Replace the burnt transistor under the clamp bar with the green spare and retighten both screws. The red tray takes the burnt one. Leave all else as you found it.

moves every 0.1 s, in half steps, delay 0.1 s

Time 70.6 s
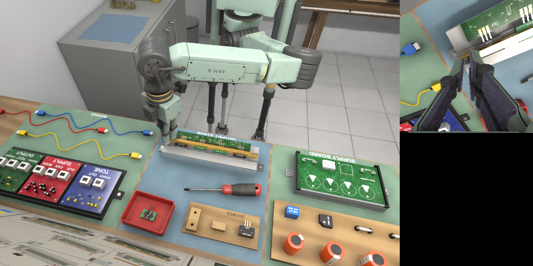C549 R477634367500600500571500429008e563593388

hold
R500500500
R500500500500500500500
R500500500500498500510
R502500499500484500507
R501500497500464500500
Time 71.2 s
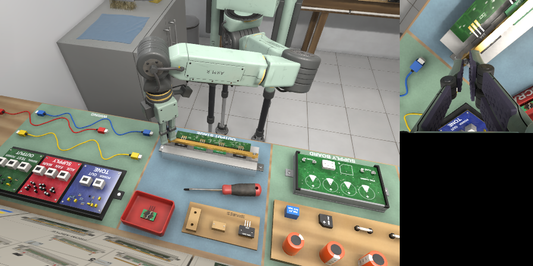C549 R477634368500600500553500415008e562595387

R503500497500428500500
R505500496500396500500
R505500498500382500500
R506500499500376500500e510460517
R506500499500378500500
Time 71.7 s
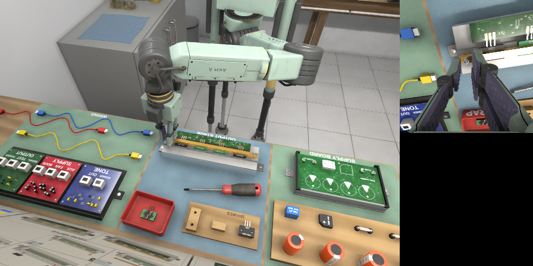C549 R478634367500600500595500470015e564590389

R507498501500378500500e510478513
R506498504500376500500e508492507
R506500504500376500500e508502503
R504500505500378500500e508498503
R502500505500378500500e504502500
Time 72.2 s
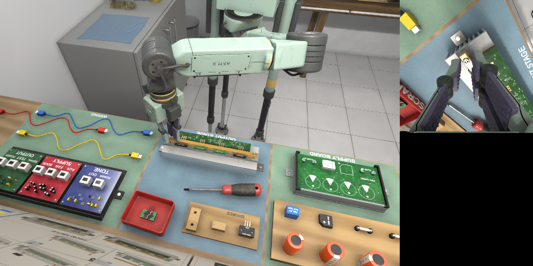C549 R480634367500600500569500573015e566584392

R501500506500376500500e503498501
R501500506500376500500e503502501
R501500506500378500500e501498502
R498500505500378500500e500500500
R495500504500378500500e497498499
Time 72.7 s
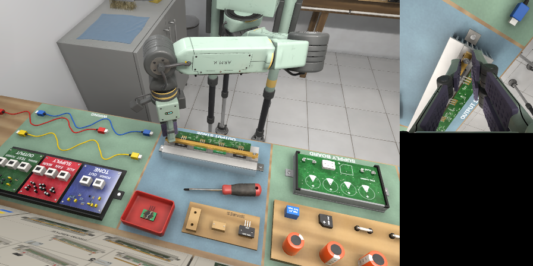C549 R480634369500600500464500593015e567584393

R494500505500378500485e496506495
R495500504500392500500e497504497
R496500502500420500500
R500500500500496500500
R504500498500574500500
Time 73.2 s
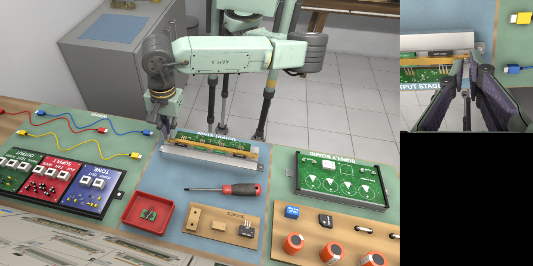C549 R479634370500600500403500523008e566584392

R505500498500614500500
R505500496500622500500
R504500494500624500500
R504500494500626500500e500512496
R501500493500624500500
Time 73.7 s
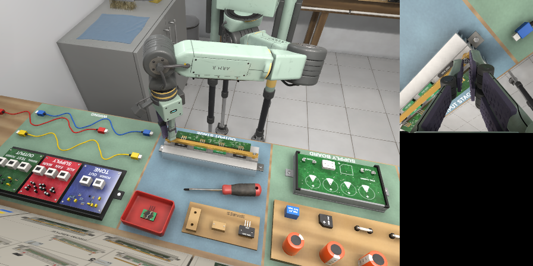C549 R480634369500600500458500591008e566592389

R499500494500624500500e496510495
R499500494500624500500e498496501
R498500495500624500500
R496500495500626500500e496496500
R494500496500626500500e495500498
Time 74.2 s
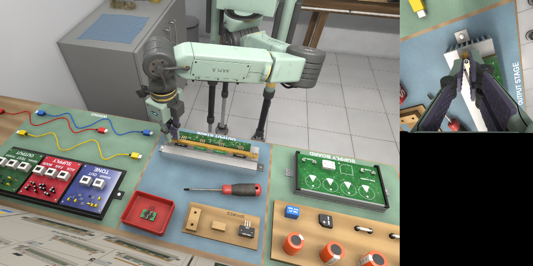C549 R480634368500600500563500578008e565593389

R495500498500624500500e496496500
R493500499500622500500e496498500
R494500501500622500500
R495500502500626500500e496496500
R495500502500626500500
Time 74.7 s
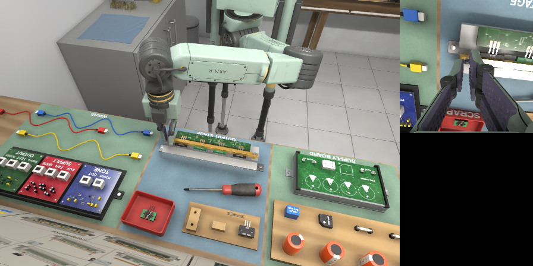C549 R478634367500600500597500477008e563594388

R495500504500616500500e496510495
R497500503501572502500
R498500501501530502500
R500500500
hold
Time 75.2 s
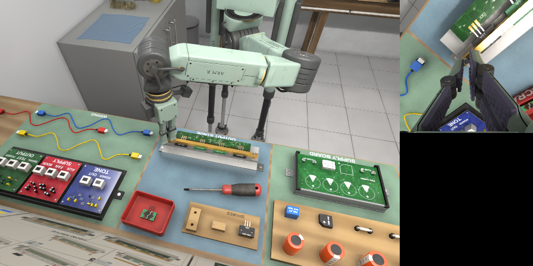C549 R477634368500600500553500415008e563595387

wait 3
R500502500
hold
hold
R500502500500484500510
R501502497500462500507
R503502497500428500500
R505500496500398500500
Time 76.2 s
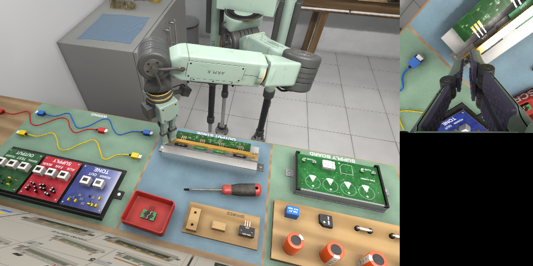C549 R477634368500600500563500422011e563594388

R507502497500380500500
R506502499500378500500
R507500501500376500500e508460518
R505500502500378500500
R505500502500376500500e508488507
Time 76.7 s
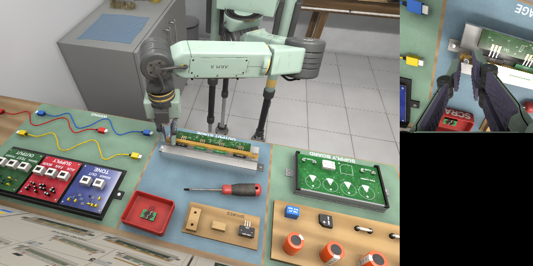C549 R479634367500600500599500513015e565586391

R506500504500376500500e507502501
R504500505501378502500e507504501
R503500507500378500500e506498504
R502500505500378500500e503502501
R501500506500376500500e501508497
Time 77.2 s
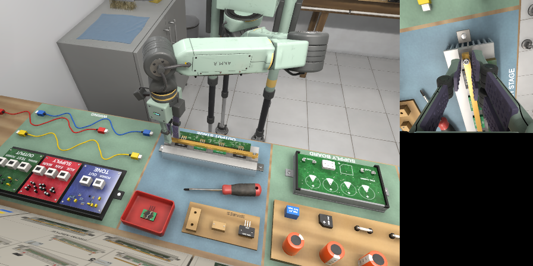C549 R480634368500600500531500595015e566584393

R499500507500378500500e502502499
R496500506500380500485e499490503
R497500503500392500500e497500499
R497500503500418500500
R500500500500494500500
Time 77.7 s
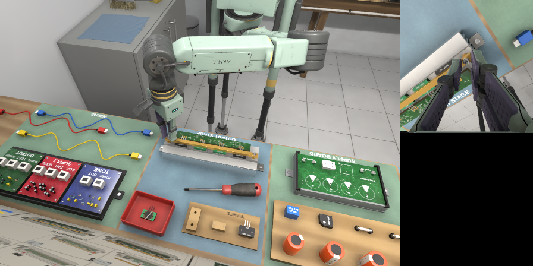C549 R480634370500600500431500573011e566584393

R503500497500576500500
R504500494500616500500e500532487
R502500495500622500500
R501500493500626500500
R499500494500626500500
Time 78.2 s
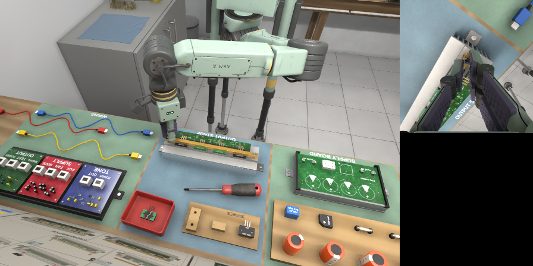C549 R480634369500600500478500598008e566590390

R498500495500624500500e494518492
R498500495500624500500e496496500
R496500495500626500500e496490502
R494500496500624500500
R495500498500622500500e496496500
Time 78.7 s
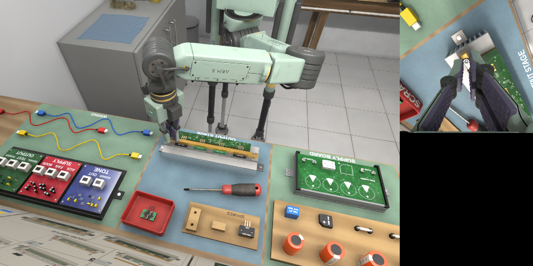C549 R479634367500600500579500561007e565593389

R493500499500624500500
R494500501500624500500e493498499
R495500502500624500500e494492501
R495500502500622500500
R495500504500616500500
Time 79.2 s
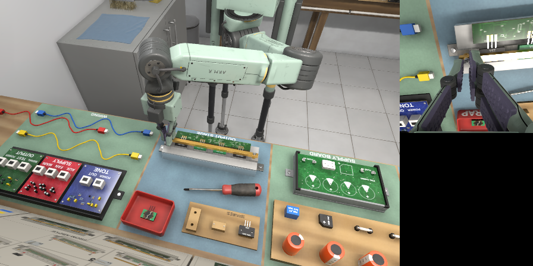C549 R478634367500600500590500456007e563593388

R497500503500576500500
hold
hold
hold
R502500499500484500510
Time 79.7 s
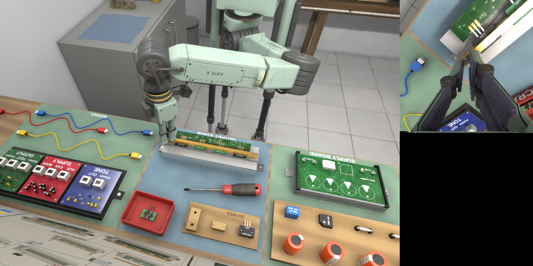C549 R477634368500600500553500415007e562596387

R502500499500464500507
R503500497500428500500
R505500496501396502500
R507502497501380502500
R506502499500378500500e510462517
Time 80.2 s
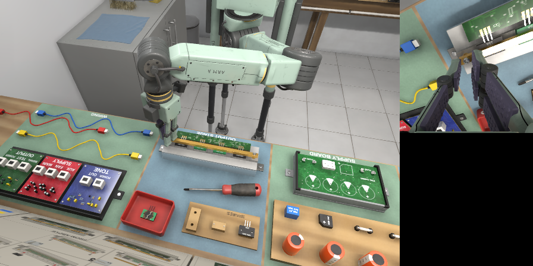C549 R478634367500600500586500450015e563593388

R505502502502378499500
R505502502500378500500
R507502501500376500500e509484509
R506500504500378500500e507492506
R504500505500376500500e507502501
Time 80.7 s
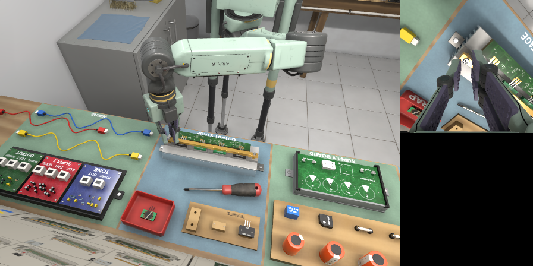C549 R479634367500600500583500555015e565584392

R502500505500378500500e503496503
R501500506500378500500e504502500
R501500506500378500500e503498503
R499500507500376500500e502504499
R499500507500378500485e501496502
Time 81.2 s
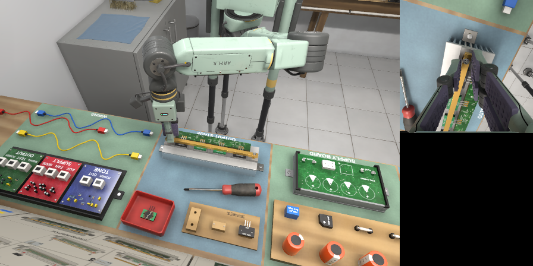C549 R480634369500600500487500599015e566584393

R496500506500392500500e500508496
R497500503500418500500e498510495
R499502498500498500500
R503502497500574500500
R504502494500614500500e500524491
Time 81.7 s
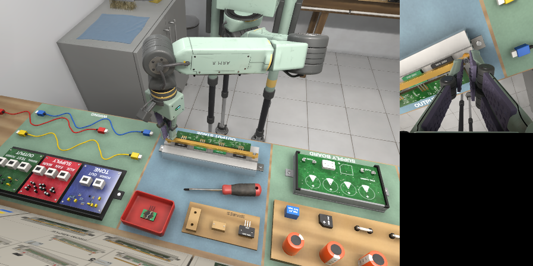C549 R480634370500600500425500567008e566586392

R501500493500624500500
R501500493500626500500
R499500494500624500500e495526489
R497500493500624500500e495514494
R496500495500622500500e498494501
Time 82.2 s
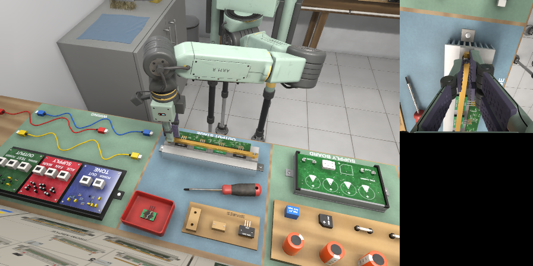C549 R480634368500600500524500597007e566593389

R496500495500624500500
R494500496500624500500e496496500
R493500499500626500500e496496500
R493500499500624500500
R494500501500624500500e497500499
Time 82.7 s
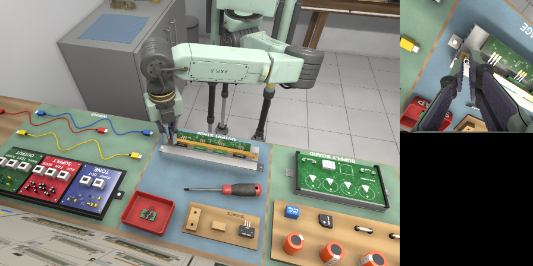C549 R479634367500600500598500521007e564593389

R495500502500624500500e496498500
R495500504500626500500
R495500504502614499500
R497500503502574499500
hold
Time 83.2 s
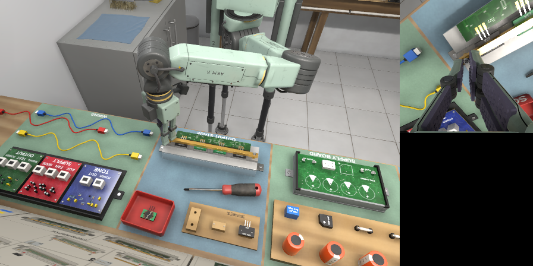C549 R477634367500600500563500422008e562596387

hold
hold
R500500500500500500510
R500500500500500500508
hold
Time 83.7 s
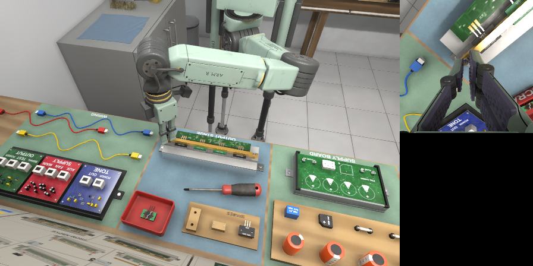C549 R477634368500600500553500415009e562597387

hold
R500494500500498500530
R500480500501496502500
R505466498499478503500
R512460492499452503500
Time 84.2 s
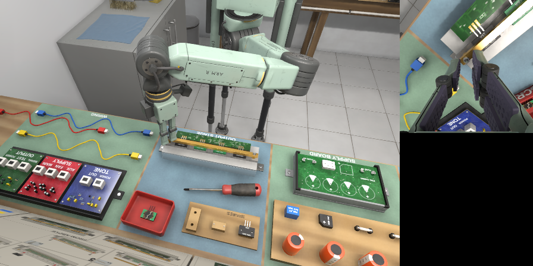C549 R477632368500600500554500416019e562596387

R522466486502426505500
R536482477503406507500
R543494474505394506500
R543502474507388506500e547478527
R539502475508390507500
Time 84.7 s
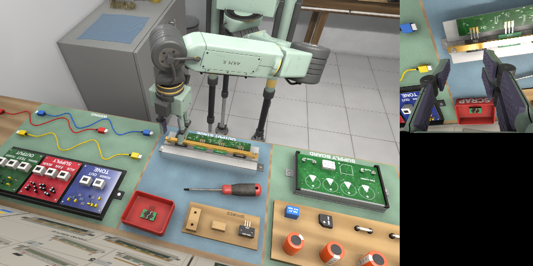C549 R484626363495600500595505469046e569590391

R539504475508390507500
R538504476510390507500
R536504477511390506500
R532502479514392507500e529490520
R533502481516390506500e528506514
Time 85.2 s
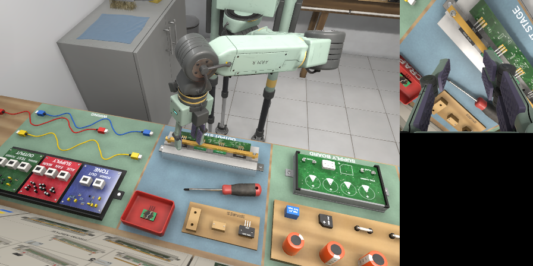C549 R494627357489599501577508564046e579585398

R533504481516392506500
R532504479516392506500e526510513
R532502479519392507500e525512511
R531502481521392508500
R533504481523390507500e521504512
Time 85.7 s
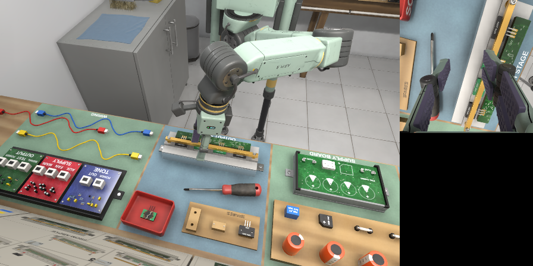C549 R502627352482598501488497599046e586587401

R531502481524394504500e520510511
R532504479527394505500
R534502478527392505500e519504513
R535502480527392505500e518508511
R533504481528394505500
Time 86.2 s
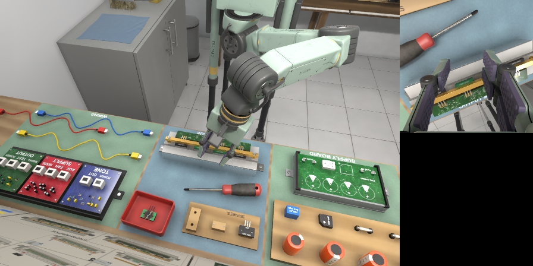C549 R511628346475597502412477542046e591588405

R534504478531396506500
R536502477531396506500e515506509
R539504475533396505500e514510507
R541504475536396506500
R543504474536398506500e509494511
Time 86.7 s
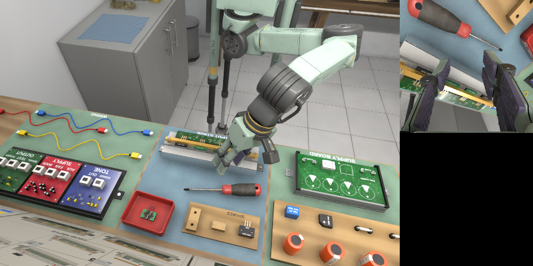C549 R520629340469595502420474446046e596588408

R547504472537400505500e512510508
R542506472533414505500e508510503
R537504474526432504500
R524502485516458501500
R513500494
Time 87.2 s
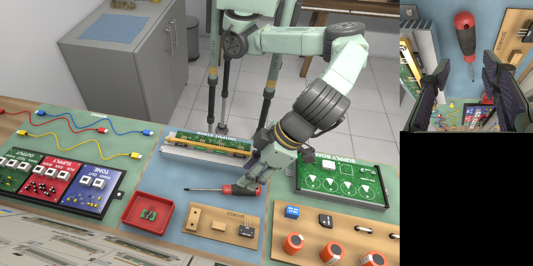C549 R531630333463593502487497401046e597588410

R504500498502496499500
R500500500
hold
R500508500
R500522500
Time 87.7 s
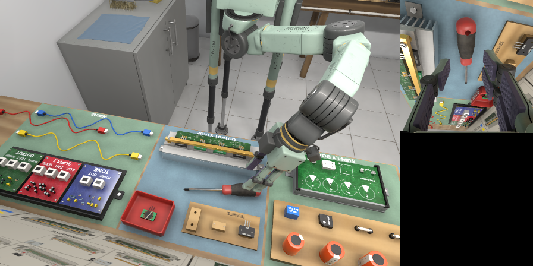C549 R533630332462593502495500400046e597588410

R498538501
R498548501
R500550500500498500500
R500548500
R502538499
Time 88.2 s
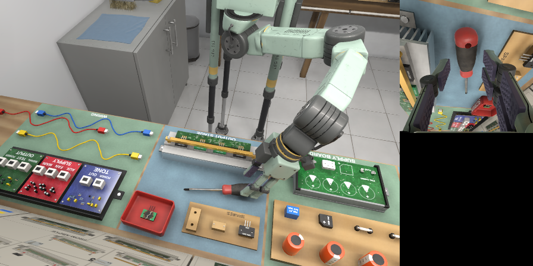C549 R532640333463593502495500400046e599592410

R500528500
R501518502
hold
hold
hold
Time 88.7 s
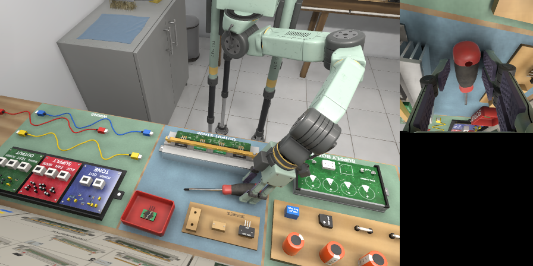C549 R533646333462593502496500400046e600595410

R499500498500500500460
R499500498500500500460
R500500500500500500460
R500500500500500500461
hold
R500500500
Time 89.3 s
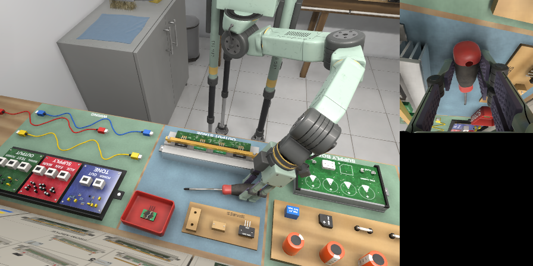C549 R533646333462593502496500400033e600595410

hold
hold
hold
hold
R500484500
R500466500
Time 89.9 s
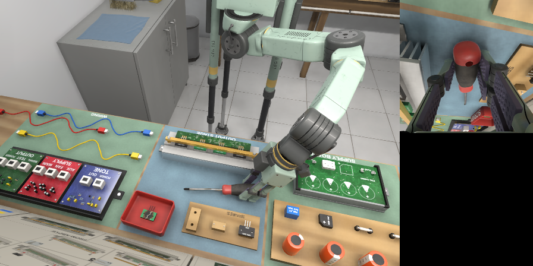C549 R533646333462593502496500400033e600595410

R500446500
R498432501499502498500
R495410502498510492500e473460493
R486396508499518483500e458464480
R462396522496530471500e437450474
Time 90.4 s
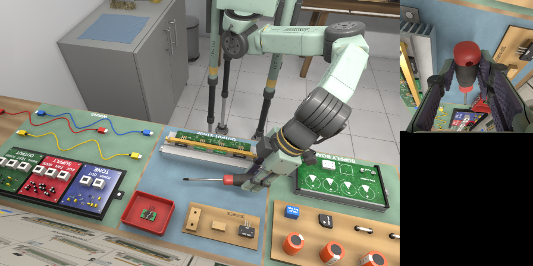C549 R532631333465594502493500400032e597588410

R440406536491542460500e423444471
R430420543486548456500e424446478
R434432543485548456500e428446487
R439440541481548458500e434454490
R441442540477548460500e445464494
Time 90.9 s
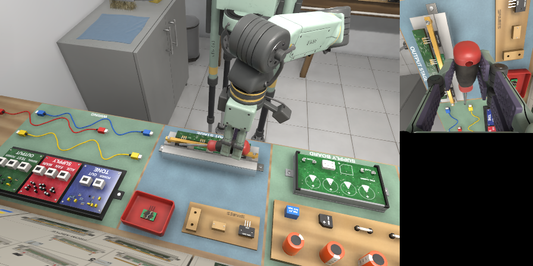C549 R519608341498600500458499409032e579574404

R443446539472548462500e456466500
R447450537469546466500e466474502
R449456537468546468500e475488498
R449460537467546471500e480494496
R449464538462546475500e488496499
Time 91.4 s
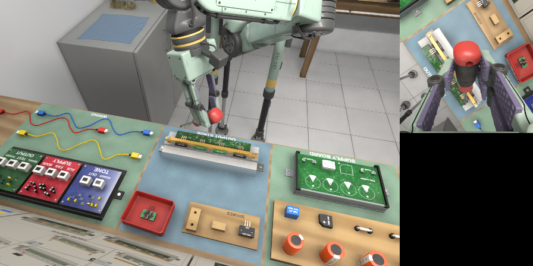C549 R504594352525592468424498436032e568567404

R449468538461546478500e496498502
R448474539459546483500e502498504
R445480543458548486500e506496504
R443486544458546490500e511498504
R439494545457546493500e508502503
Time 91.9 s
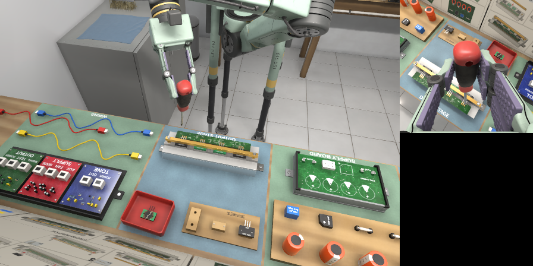C549 R490587362518567428404498474032e567566404

R449510538465536496500e503518488
R460522529475528498500e499534474
R479530516487518500500e500532476
R494528505494508501500
R501518502
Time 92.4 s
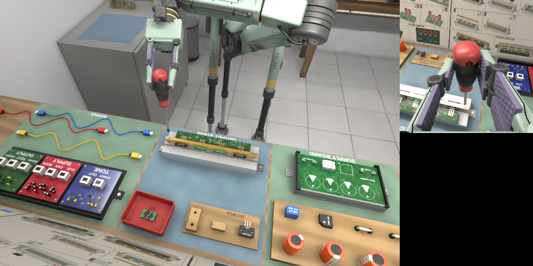C549 R479590371495544410400498505032e568570401

R500506500
hold
hold
R502506499
R502510499
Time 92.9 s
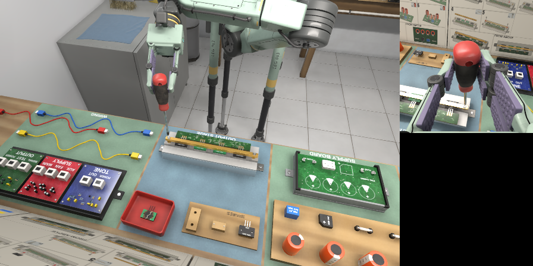C549 R479592371494543410400498506032e569571400

R502512499
R500508500
R500508500
R500506500
R500508500
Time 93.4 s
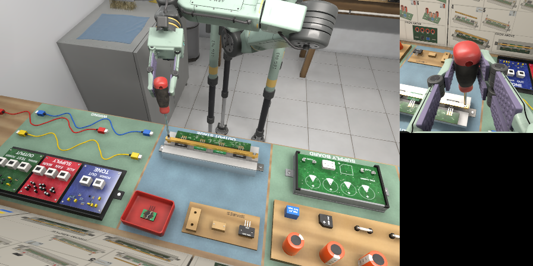C549 R479594371494543410400498505032e569572400

R500508500
hold
hold
hold
R501508497502514499500
